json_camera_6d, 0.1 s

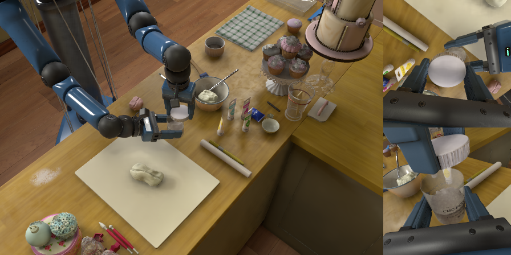R -54 -4 1259, 92 -1 38, 25 77 -59, 57. L -37 -50 1192, 2 64 77, -96 -19 18, 64. Camera 1995, 1 -62 -79
{"right": {"position": [-0.054, -0.004, 1.259], "rotation": [0.291, -0.642, -0.709, 0.250, 0.767, -0.592], "gripper": 0.057}, "left": {"position": [-0.037, -0.050, 1.192], "rotation": [-0.266, 0.742, -0.615, -0.964, -0.194, 0.183], "gripper": 0.064}}

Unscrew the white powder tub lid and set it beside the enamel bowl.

{"right": {"position": [-0.023, -0.020, 1.289], "rotation": [0.295, -0.626, -0.722, 0.182, 0.778, -0.601], "gripper": 0.048}, "left": {"position": [0.006, -0.064, 1.204], "rotation": [-0.139, 0.738, -0.661, -0.989, -0.076, 0.123], "gripper": 0.054}}
